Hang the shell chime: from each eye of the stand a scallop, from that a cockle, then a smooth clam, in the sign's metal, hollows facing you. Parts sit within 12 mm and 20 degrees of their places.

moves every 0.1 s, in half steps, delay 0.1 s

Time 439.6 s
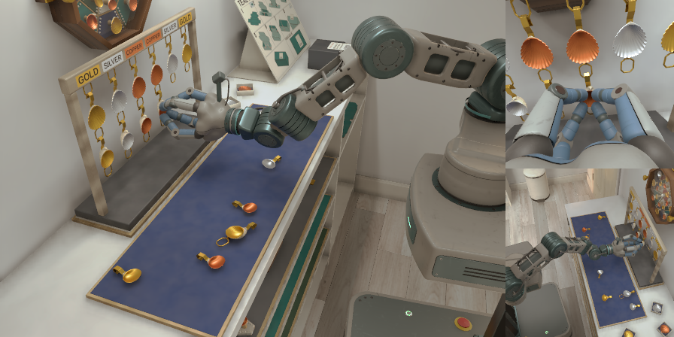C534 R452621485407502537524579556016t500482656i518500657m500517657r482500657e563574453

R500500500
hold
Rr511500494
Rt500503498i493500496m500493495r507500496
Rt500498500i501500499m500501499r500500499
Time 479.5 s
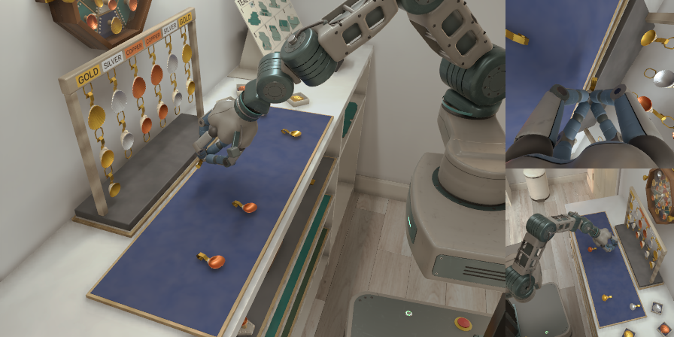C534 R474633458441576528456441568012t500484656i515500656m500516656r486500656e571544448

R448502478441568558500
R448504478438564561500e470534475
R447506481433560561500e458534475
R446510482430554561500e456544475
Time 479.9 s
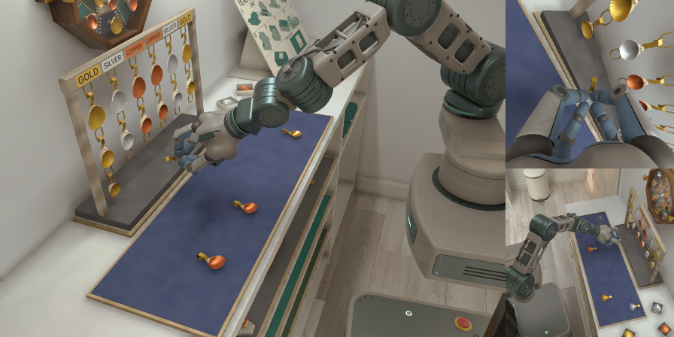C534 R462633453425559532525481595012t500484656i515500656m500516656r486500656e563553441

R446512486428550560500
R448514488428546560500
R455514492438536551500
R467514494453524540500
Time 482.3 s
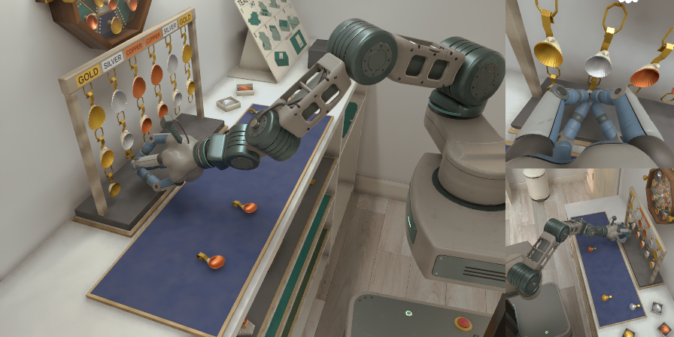C534 R440637451412536532547550573013t500484656i515500656m500516656r486500656e550570439

R500512500
R504512499
R506512498
R504508499
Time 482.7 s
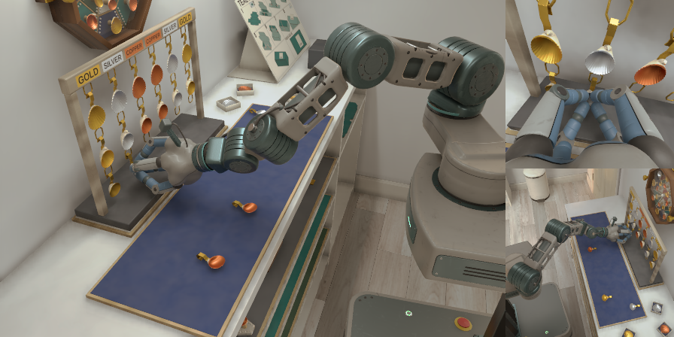C534 R440639451412536532547550573013t500484656i515500656m500516656r486500656e549572439

R502504499
hold
hold
hold
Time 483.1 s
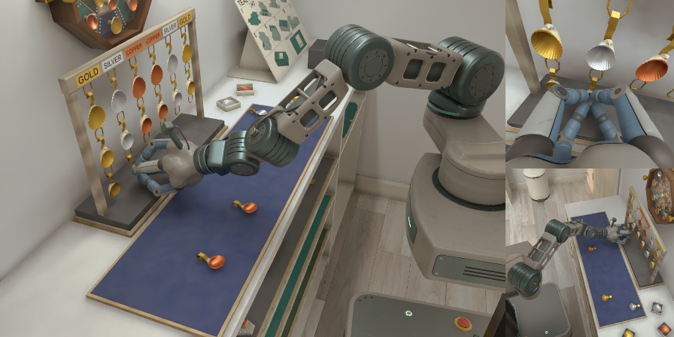C534 R440640451412536532547550573013t500484656i515500656m500516656r486500656e549572438

Rt500503499r504500498
Rt500499499i500500499m500499499r500500499
Rt500495501i506500501m500505501r493500501
Rt500492501i509500502m500508502r490500502
Ri509500502m500509502
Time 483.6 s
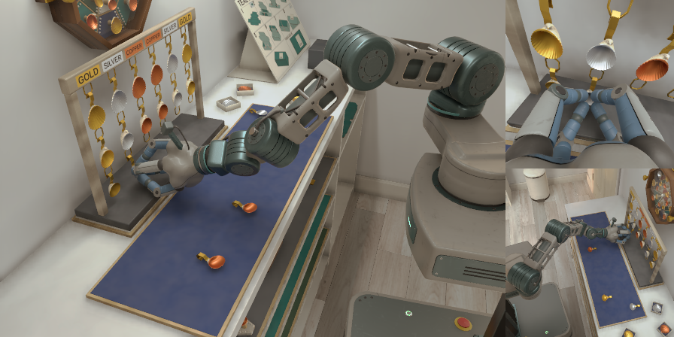C534 R440640451412536532547550573017t500482656i517500656m500517656r484500656e549572438

Ri505500501m500505501
Rr498500500
hold
hold
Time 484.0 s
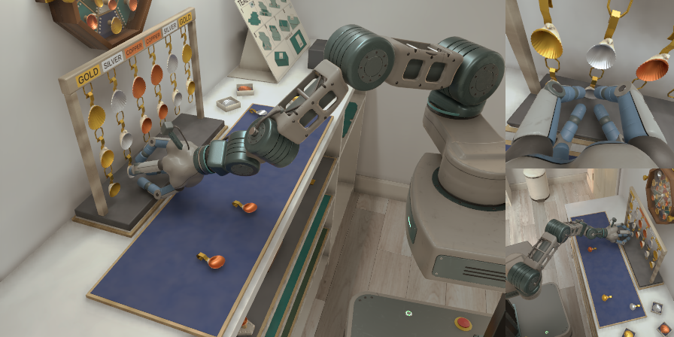C534 R440640451412536532547550573028t500476657i524500657m500524657r477500658e549572438

R510496498t500497500i503500500m500502500r497500500
R523488491t500494500i506500500m500506500r493500500
R536476478494500492500t500494500i506500500
R544466462485502481500
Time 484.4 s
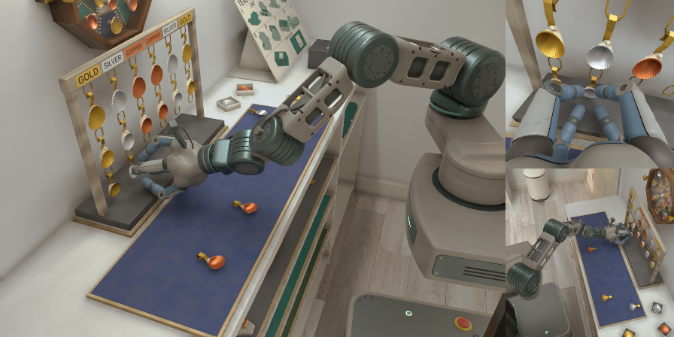C534 R445638449413538531548551572037t500472657i528500657m500528657r472500657e553568438

R554462441477504470500
R562466425472506463500
R564472414470508460500e540442491
R564480409469508459500
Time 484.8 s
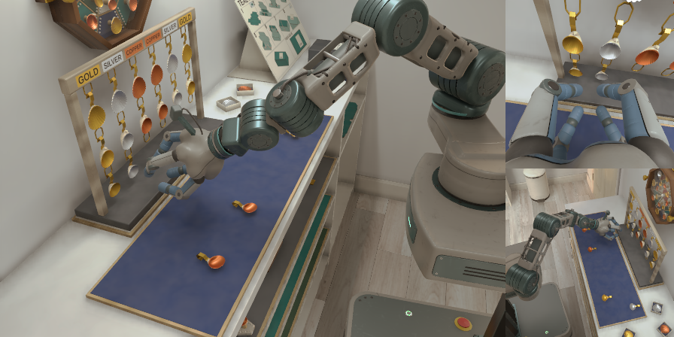C534 R456632437424559525560551562041t500470657i530500657m500530657r470500657e560556437

R562486408467508457500
R560494407469510456500
R557502407471512455500
R554508409471510455500e477502492
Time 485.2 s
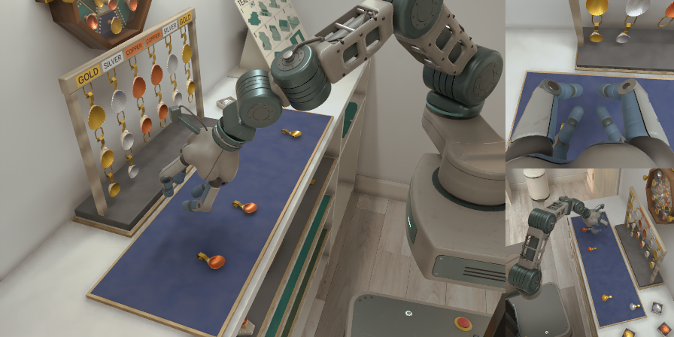C534 R470630417447584514578542547041t500470657i530500657m500530657r470500657e564549435

R543514429476508463500e486536490
R529516451483508473500e494574485
R523518460487506478500e499604481
R521520461487506478500e495622482
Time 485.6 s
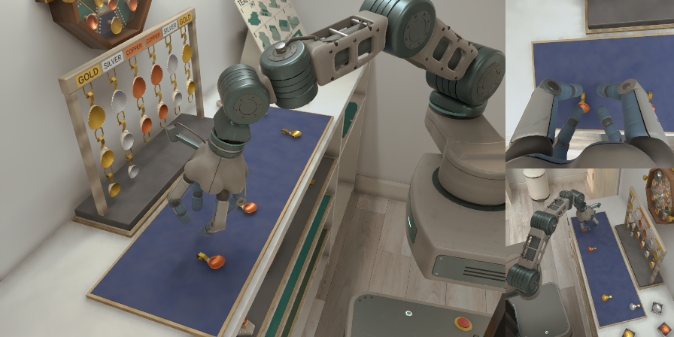C534 R479633403470595503589527536041t500470657i530500657m500530657r470500657e561556432

R519528465488506479500e482638481
R517538469488504479500e470644489
R514542478490504482500
R508534490
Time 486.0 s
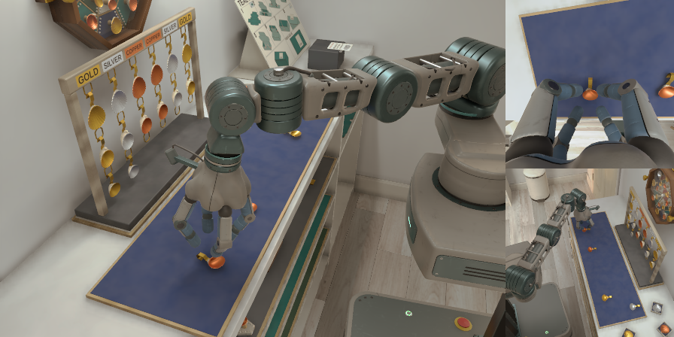C534 R483640396484599496594516531041t500470657i530500657m500530657r470500657e558583429

R504520495499500496500
R500508497
R497504500500500500500
hold
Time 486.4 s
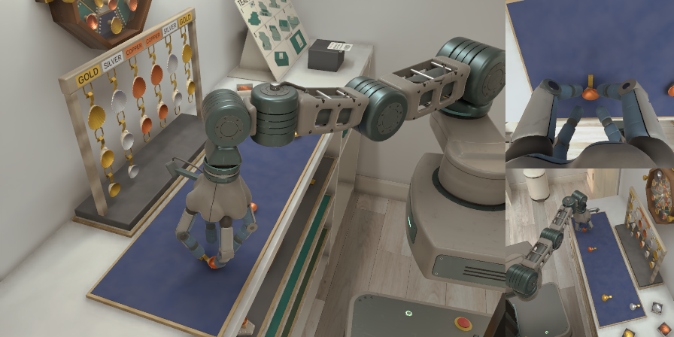C534 R484644395488599496594513531041t500470657i530500657m500530657r470500657e555592428

hold
hold
R502508499500502500500t500505500i496500500m500495500r505500500
R504518499502504499500
R502522499503504500500t500505500i496500500m500495500r505500500
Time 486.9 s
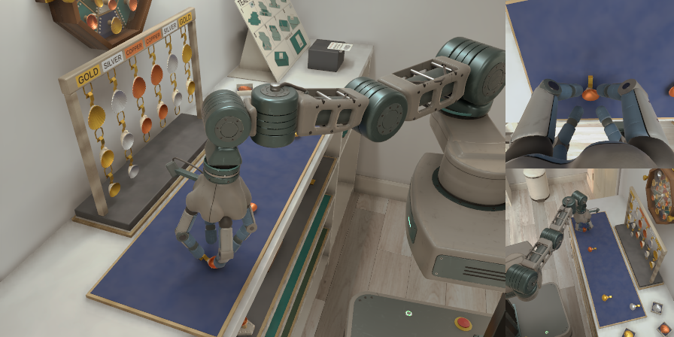C534 R484645395487599496594513530040t500471657i529500657m500529657r470500657e556593428

R500520500t500504500i495500500m500496500r505500500
R501516502t500502499i497500499m500497499r503500499
R500510500t500505498i492500497m500492497r508500497
Rt500501499i499500499m500498499r502500499
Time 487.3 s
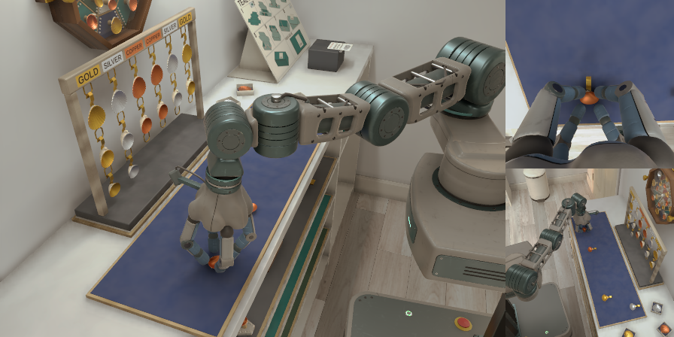C534 R485649395487599497595513528028t500477657i524500657m500524657r476500657e556595428

Rt500503499i495500498m500495498r506500498
Rt500501502i500500502m500499502r501500502
Ri499500502
Rt500502501i499500502m500499502r501500502
